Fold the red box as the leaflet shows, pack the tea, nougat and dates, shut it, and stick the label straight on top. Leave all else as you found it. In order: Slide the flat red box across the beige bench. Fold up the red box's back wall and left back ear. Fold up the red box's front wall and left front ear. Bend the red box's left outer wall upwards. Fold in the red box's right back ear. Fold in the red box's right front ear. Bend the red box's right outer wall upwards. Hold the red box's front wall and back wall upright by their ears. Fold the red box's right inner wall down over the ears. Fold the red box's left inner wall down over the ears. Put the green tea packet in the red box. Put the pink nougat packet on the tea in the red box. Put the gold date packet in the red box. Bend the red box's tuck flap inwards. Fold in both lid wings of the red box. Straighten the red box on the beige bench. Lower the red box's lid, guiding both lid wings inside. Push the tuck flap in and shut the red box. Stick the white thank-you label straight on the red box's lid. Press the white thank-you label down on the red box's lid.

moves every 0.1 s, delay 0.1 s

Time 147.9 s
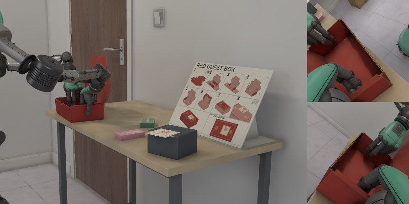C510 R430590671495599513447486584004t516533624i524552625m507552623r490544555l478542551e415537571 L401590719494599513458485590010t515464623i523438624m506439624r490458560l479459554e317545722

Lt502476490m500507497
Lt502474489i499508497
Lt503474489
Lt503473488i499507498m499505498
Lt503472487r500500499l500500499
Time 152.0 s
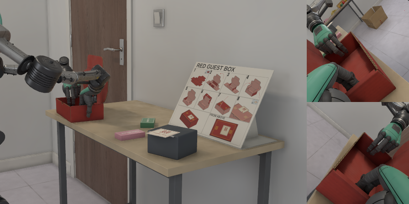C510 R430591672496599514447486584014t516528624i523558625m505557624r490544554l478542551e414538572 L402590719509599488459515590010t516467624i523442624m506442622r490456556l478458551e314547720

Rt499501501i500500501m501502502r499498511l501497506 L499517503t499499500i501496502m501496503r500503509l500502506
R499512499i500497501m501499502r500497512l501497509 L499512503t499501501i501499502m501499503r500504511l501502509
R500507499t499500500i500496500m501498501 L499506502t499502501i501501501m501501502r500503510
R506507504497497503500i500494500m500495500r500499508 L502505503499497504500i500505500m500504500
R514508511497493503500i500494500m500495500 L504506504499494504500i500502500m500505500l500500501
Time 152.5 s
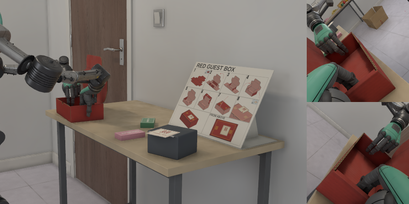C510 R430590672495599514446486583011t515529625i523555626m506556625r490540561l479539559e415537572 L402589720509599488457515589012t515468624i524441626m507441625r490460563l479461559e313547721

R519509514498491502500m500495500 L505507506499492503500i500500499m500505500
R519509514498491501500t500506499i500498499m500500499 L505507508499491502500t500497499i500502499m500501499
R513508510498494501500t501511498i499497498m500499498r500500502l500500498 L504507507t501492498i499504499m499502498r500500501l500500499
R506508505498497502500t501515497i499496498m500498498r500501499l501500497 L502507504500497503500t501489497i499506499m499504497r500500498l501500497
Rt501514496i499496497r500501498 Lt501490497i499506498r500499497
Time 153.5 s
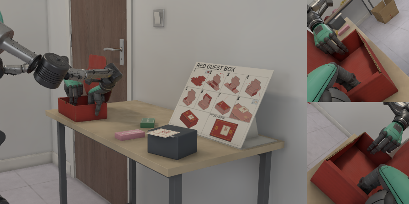C510 R438590677493599511437487576006t516530625i524552626m506551623r490543558l479540555e417536586 L404589722508599488447514584006t515465624i524444625m506443625r490457560l479460555e313548721

R499496501t500498500i500501500m500501500 L500498502t500502500r500500502
R500495501t500498500i500501500m500502500r500500501 L500496501t500502500i500499500m500499500r500500501
R500494500t500497500i500502500m500503500 L499494500t500503500i500498500m500498500
R499491499t500495500i500505499m500507500r500500501l500500501 L499491500t500505500i500494500m500494500r500500501l500500501
R499484499t500491499i500519500m500515501r500498503l500500502 L500484500t500511500i500487500m500488500r500500502l500500502
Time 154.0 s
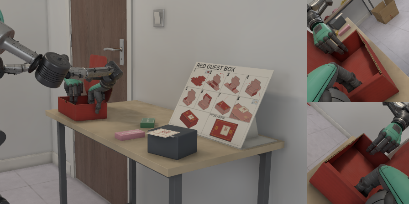C510 R438587677492599511437486576014t516525625i524555626m506555623r490542560l479539557e417535585 L403587722507599488447514584014t515469624i524440625m506440625r490458562l478461556e313547721

R499478498500501500500t499488500i500519500m500519502r500498503 L499477501500499500500t500516500i500483500m500484500r500501503
R497477488499511500500t499485500i500520500m500520502r500498503l501500502e503492472 L491476503500491501500t500518500i500481500m500482500r500502503l501500502
R495479476498521501500t500484500i500517500m500519501r500500502e500491450 L483479506500481502500t500519500i500482500m500482500
R492481469498527501500t500483500i500517500m500518500r500500502 L478480508500476502500t500518500i500483500m500482500
R493482469499528501500t500487500i500514500m500515500r500500502 L477481508500476502500i500488500r500500501
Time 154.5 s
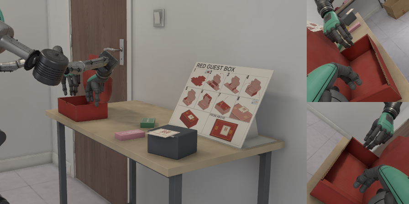C510 R436576669494599511459488590067t515503625i524586626m506585626r490540564l479539559e418531567 L398575725507599491429512569068t515495624i524412625m507412625r490460565l479461559e302548724

R499484473499528501500t500493500 L477483510500476503500t500505500
R505488478498528502500t500500499 L477486511500476503500
R513492483498528502500t500503500 L476489512500475503500
R520496487499528502500 L475491512500475503500
R528499492499528502500 L475492512500476503500
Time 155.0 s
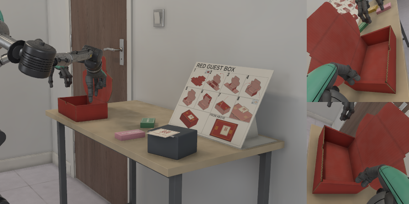C510 R439570658498599510504490599080t515499624i524594626m506594626r490540565l479539559e415524551 L386568730506600494407508535079t515500624i524406625m507406625r490460566l479461559e287549725

R533502495498528501500 L474494513501476503500
R537503497498528501500 L474496514501476503500
R537504497498528501500 L474496514500476503500
R537504497498528501500 L474496514500476503500
R537503497498528501500 L474496514501475503500
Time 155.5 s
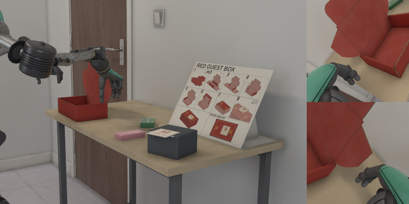C510 R458571656500600508552493585079t515499625i524594626m506594626r490540565l479539559e415524552 L372565737503600498401503491079t515500624i524406625m507406625r490460566l479461559e270547723

R538503498498528501500 L474496514501476503500
R538504498497528501500 L476496513500477503500
R538504498497528500500 L485497508500485502500
R537504498497529500500e507504529 L494499503
R537504497498529501500
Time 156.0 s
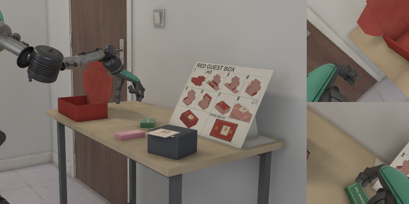C510 R480573654501600504590498543079t515499625i524594626m506594626r490540565l479539559e418529566 L361563743500600500410500456079t515500624i524406625m507406625r490460566l479461559e261546719

R538503498498528501500
R536504498497527501500
R533503498497525501500
R521502499498517500500
L500500500
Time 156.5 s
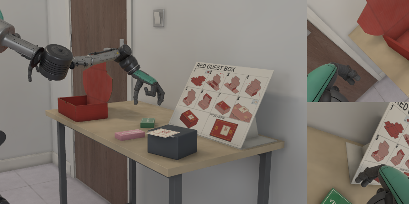C510 R497575653499600500600501502079t515499625i524594626m506594626r490540565l479539559e421529582 L361563743500600500410500456079t515500624i524406625m507406625r490460566l479461559e261546719

R500500500
hold
hold
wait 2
R498499500
L500500500
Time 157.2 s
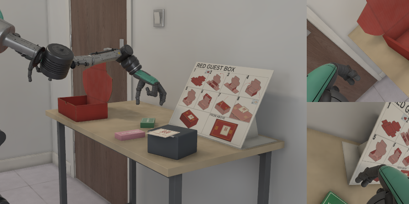C510 R497575653500600500600500500079t515499625i524594626m506594626r490540565l479539559e421528585 L361563743500600500410500456079t515500624i524406625m507406625r490460566l479461559e261546719

hold
hold
R498515500500502500500t500502500i500499500m500498500
R496531499500504500500t500501500i500501500m500499500
R496538499t500506501i500498500m500497500r500500499l500500499
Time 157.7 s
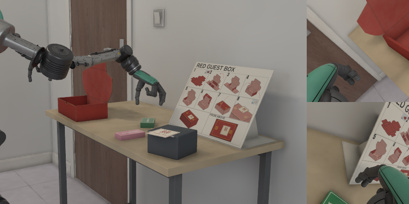C510 R496579653500600500600500498078t515500625i524594626m506593626r490540565l479539559e420531585 L361563743500600500410500456079t515500624i524406625m507406625r490460566l479461559e261546719

R498535499500502500500t500502500i500497500r500500501l500500501
R498530500t500502500i499500500r500500501l500501500
R499522500t500498500i500500499l500500501
R500511500t499500500i500500499m500499500
R500504500t500505500i500497500m500497499r500500498l500500499
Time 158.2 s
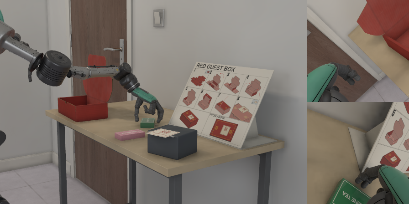C510 R495594653499600500600501495074t515502625i524592625m506591626r490540566l479539560e417535588 L361564743500600500410500456079t515500624i524406625m507406625r490460566l479461559e261546719

R500500499t500499500m500499500r499500500l500500499
Rt500503500i500496501m500498500r500500499
Rt500500499i500497500m500497500r500500501l500500501
Rt500507500i500493500m500491500
Rt500510500i500490500m500488500
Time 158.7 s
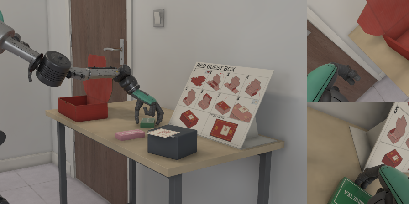C510 R495595653500600500600500495067t515506625i524588626m506588625r490540565l478539559e417535588 L361564743500600500410500456079t515500624i524406625m507406625r490460566l479461559e261546719

Rt500511500i500489500m500490500
Rt500508500i500496500m500495500
Rt500500499m500499500
Rt500504499i500498499m500497499r500500499l501500499
Rt501509499i500495499m500495498r500500497l501500497
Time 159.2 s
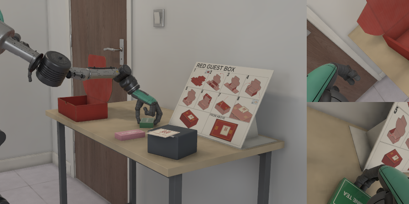C510 R495595653500600500600500495052t515511624i524579626m506579626r490540566l478539560e417535588 L361564743500600500410500456079t515500624i524406625m507406625r490460566l479461559e261546719

Rt501512499
Rt501513499i499494500m500493499r500500497l501500497
Rr500500497l501500497
Rt500512499r500500497
Ri500494499r500500497l500500498
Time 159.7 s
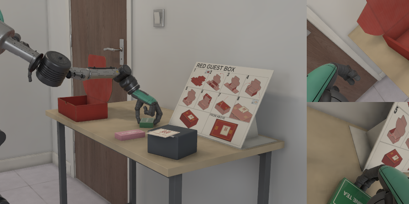C510 R495595653500600500600500495050t515513624i523578626m506577625r490540561l479539555e417535588 L361564743500600500410500456079t515500624i524406625m507406625r490460566l479461559e261546719

Rr500500497l500500498
hold
Rr500501498l500501498
R500497500
R499482500e505493494
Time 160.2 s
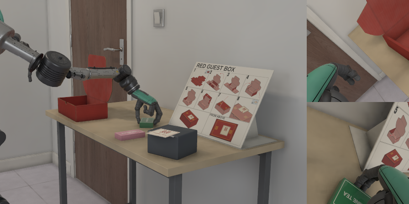C510 R495594653500600500600500495050t515512624i524577625m506577625r491540557l479540552e417535588 L361564743500600500410500456079t515500624i524406625m507406625r490460566l479461559e261546719

R497466500r499501499l500501499e506489488
R483461502501497500500
R468465503500495500500
R455477503500493500500r500502499l500501499
R448487505500492501500
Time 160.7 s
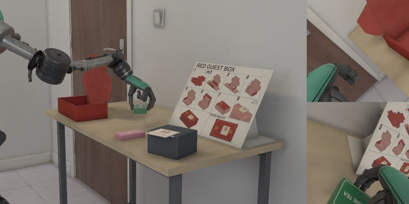C510 R486578654501600500600499500050t515512624i524577625m506577625r490541557l478541551e419532580 L361564743500600500410500456079t515500624i524406625m507406625r490460566l479461559e261546720

R444493505500492501500
R444493505500492501500e495501481
R444493505500492501500
R444493506500491501500
R444494507499491501500
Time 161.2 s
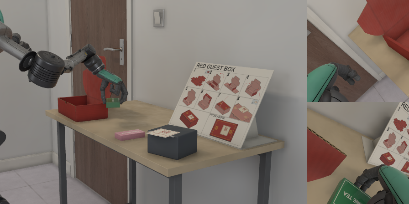C510 R457574656500600501599499514050t515512624i524577625m506577625r490543556l478542550e416533568 L361563743500600500410500456079t515500624i524406625m507406625r490460566l479461559e261546719

R446493511499491501500
R449494520500491501500
R454495530500491501500e500509525
R463497540500491500500e501509537
R471498548500491500500e500508544
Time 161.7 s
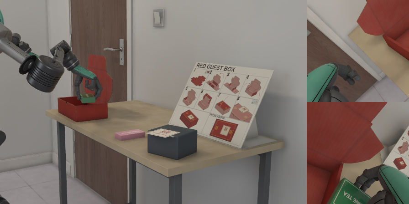C510 R429571668500600500595500532050t515512624i524577625m506577625r490543556l478542550e415538576 L361563743500600500410500456079t515500624i524406625m507406625r490460566l479461559e261546719

R475500551500491501500e498507547
R477499551500491501500e495504547
R478499551500491500500e493501546
R479499551501492500500e491498545
R481500545501493500500t502513499
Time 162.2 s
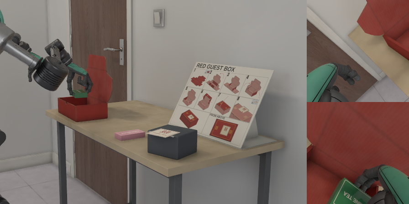C510 R416571695499600499588501547050t515512624i524577625m506577625r490543556l478542550e412540602 L361563743500600500410500456079t515500624i524406625m507406625r490460566l479461559e261546719

R485499537501494500500
R491499521
R497499507
hold
hold
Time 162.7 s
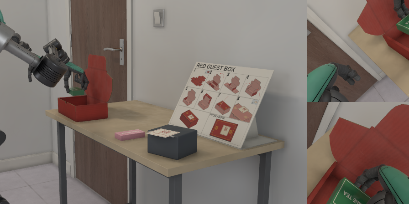C510 R412571705499600500586501551050t516513624i524578625m506577625r490543556l478542550e409539610 L361564743500600500410500456079t515500624i524406625m507406625r490460566l479461559e261546719

hold
Rt500512499
hold
R501500499
hold
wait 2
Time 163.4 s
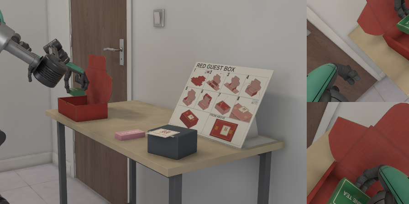C510 R412571705499600500586501551050t516512624i524578625m506577625r490543556l478542550e409539610 L361564743500600500410500456079t515500624i524406625m507406625r490460566l479461559e261546719

R500511504500499499500
R501524508500498499500
R501535507500498500500
R501538503
R500533500e495507497
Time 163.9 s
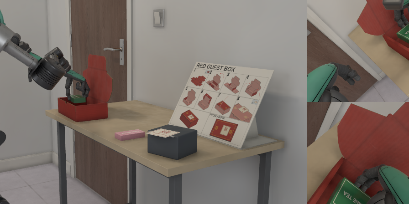C510 R413584708500600500585500553050t516512624i524578625m506577625r490543556l478542550e406543610 L361564743500600500410500456079t515500624i524406625m507406625r490460566l479461559e261546719

R499524499e497504498
R500517499
R499513500
R500506500
R500502500t499513499
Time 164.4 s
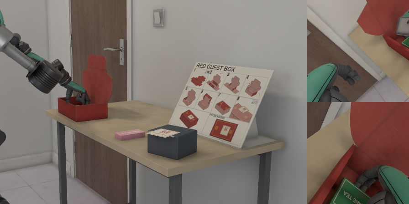C510 R412593708500600500585500553050t516512624i524578625m506577625r490543556l478542550e404544609 L361564743500600500410500456079t515500624i524406625m507406625r490460566l479461559e261546719

hold
hold
Rt500509499i499496500m500495499
Rt500503500i500499500m500498500
R500499500t500499500i500501500m500501500
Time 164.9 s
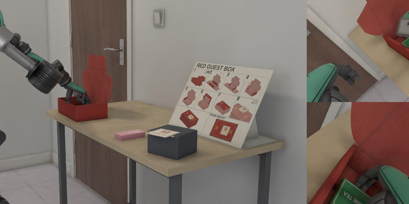C510 R413594708500600500585500553050t515512624i524578625m506577625r490543556l478542550e404544609 L361564743500600500410500456079t515500624i524406625m507406625r490460566l479461559e261546719

Rt500499500i500501500m500501500
Rt500499500i500502500m500502500
Rt500498500i500503500m500502500
Rt501495500i500506500m500507500r500499501l500499501
Rt500490500i500511500m500512500r500499502l501497503
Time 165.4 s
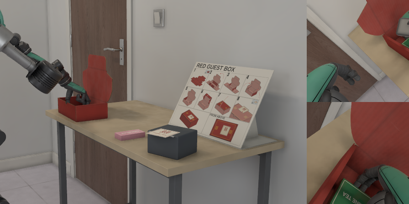C510 R413593708500600500585500553058t515508625i524582626m507582626r490543556l478542551e404544609 L361564743500600500410500456079t515500624i524406625m507406625r490460566l479461559e261546719

Rt500490500i500512500m500513500r500498506l500499504
Rt500494500r500499504l500499503
Rl501499505
Rr500498503l501499504
Rr500498503l501500504
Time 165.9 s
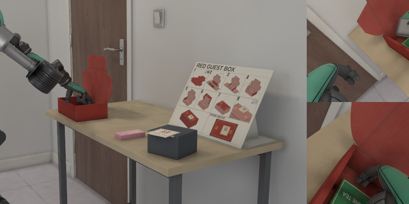C510 R413593708500600500585500553080t515499625i524594626m507595626r490540562l479539557e404544609 L361564743500600500410500456079t515500624i524406625m507406625r490460566l479461559e261546719

Rr500499503l500500502
R500498500
R500492500r500501501
R499484500r500501501
R499474499r500501501
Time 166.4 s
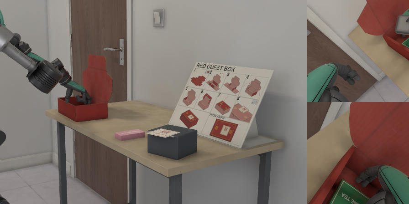C510 R412590708500600500585500553080t515499625i524594626m507595626r490540565l479539559e405544609 L361564743500600500410500456079t515500624i524406625m507406625r490460566l479461559e261546719

R498465498
R496459497
R495461493499499500500e510488500
R505475477499492500500e517491477
R516491460499485500500e521496451
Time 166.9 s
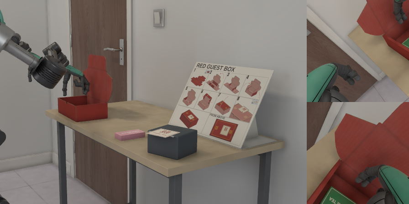C510 R412572703500600500582500557080t515499625i524594626m507595626r490540566l479539559e410539606 L361564743500600500410500456079t515500624i524406625m507406625r490460566l479461559e261546719

R523499451500481501500e519496436
R523500450500480501500e514491433 L500499499
R522501450500480500500e510485434
R522501451500480500500
R523500451500480501500
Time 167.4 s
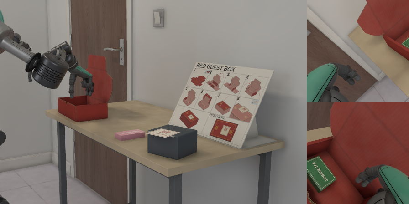C510 R424572677500600500557500582080t515499625i524594626m507595626r490540566l479539559e418533572 L361564743500600500410500456079t515500624i524406625m507406625r490460566l479461559e261546719

R525500451499480501500
R527501452499479501500
R528502454500479501500
R531501456500480500500
R533501457500480500500
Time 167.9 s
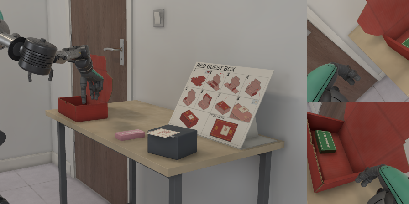C510 R439572652500600500522500597080t515499625i524594626m507595626r490540566l479539559e415519547 L361564743500600500410500456079t515500624i524406625m507406625r490460566l479461559e261546719

R535501459500480500500
R535502459500480501500
R534502459500479501500
R534502459500479500500
R534501460500480500500
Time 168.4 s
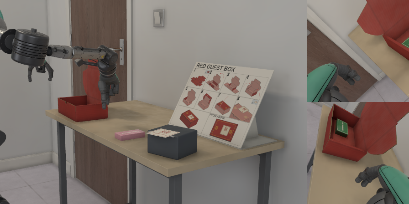C510 R458573631500600500486500599080t515499625i524594626m507595626r490540566l479539559e413515543 L361564743500600500410500456079t515500624i524406625m507406625r490460566l479461559e261546719

R535502460499480500500
R535502459499479500500e511504519
R534501460500480500500
R531501464500482500500
R525501471499485499500
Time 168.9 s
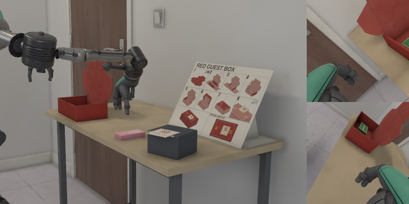C510 R475574611499600501455499589080t515499625i524594626m507595626r490540566l479539559e417517550 L361564743500600500410500456079t515500624i524406625m507406625r490460566l479461559e261546719

R514501484499491499500
R504500495
hold
hold
R502515500t500502500i500498500m500498500
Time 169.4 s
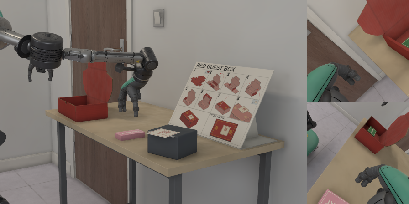C510 R480574606500600501446499584080t515499625i524594626m507595626r490540566l479539559e420518557 L361564743500600500410500456079t515500624i524406625m507406625r490460566l479461559e261546720

R504531501t500504500i500496500m500496500
R503538501i500496500
R501536500t500504500i500496500m500496500
R500529500t500502500i500499500m500499499
R500521500t500507500i500497500m500497499r500500498l500501499
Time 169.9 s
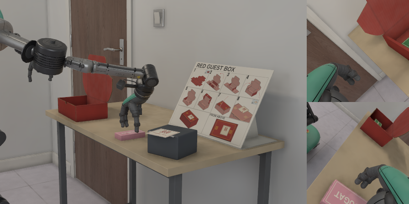C510 R481591606500600500446499584070t515504625i524589626m506590625r490540566l479539559e421524565 L361564743500600500410500456079t515500624i524406625m507406625r490460566l479461559e261546720

R500511500t500499500i499500500m500499500r500500501l500500501
Rt500503500i500497500m500497500r499500500l501500500
Rt500498500i500501500m500500501r500500501l500500501
Rm500501500
Rt500501500i500498500m500497500
Rt500507500i500491500m500491500
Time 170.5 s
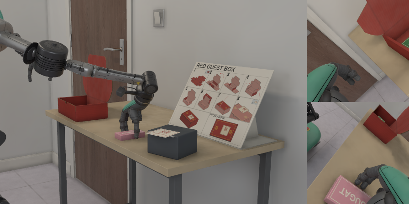C510 R481594606500600500446500584067t515506625i524588626m506588625r490540566l478539560e421525567 L361564743500600500410500456079t515500624i524406625m507406625r490460566l479461559e261546720

Rt500510500i500489500m500488500
Rt500510500i500489500m500489500
Rt500509500i500495500m500494500
R500500500t500499500i500499500m500499500
Rt500504499i500498499m500498499r500500499l501500499
Rt500508498i500496499m500496498r500500497l501500497
Rt501511498i500495499m500495498
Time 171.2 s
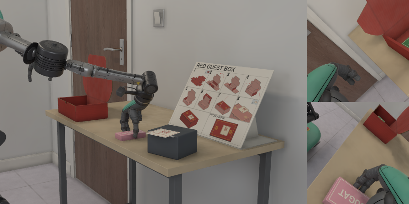C510 R481594606500600500446500584047t515514625i524576625m506576626r490540566l479539560e421525567 L361564743500600500410500456079t515500624i524406625m507406625r490460566l479461559e261546720

Rr500500497l501500497
Rt501512499i499494500m500493499r500500497
Rl500500498
Rr500500497l500500498
hold
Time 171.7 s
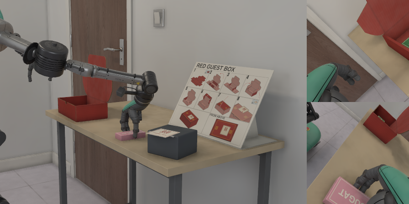C510 R481594606500600500446500584045t515515624i524575626m507575625r491540561l479539555e421525567 L361564743500600500410500456079t515500624i524406625m507406625r490460566l479461559e261546719

Rr500501497l500501498
hold
R500497500
R500483500r499501499l500501498
R498468502500501500500
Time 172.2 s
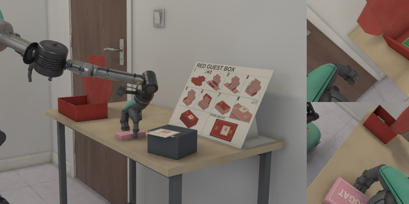C510 R481593606500600500446500584045t515515624i523575626m507575625r491541558l479540553e421525567 L361564743500600500410500456079t515500624i524406625m507406625r490460566l479461559e261546720

R491462510500506500500e494486470
R482466520500511500500i500494499r500501499l500501499
R473477530500515500500
R468488536500517500500
R466492538501519501500
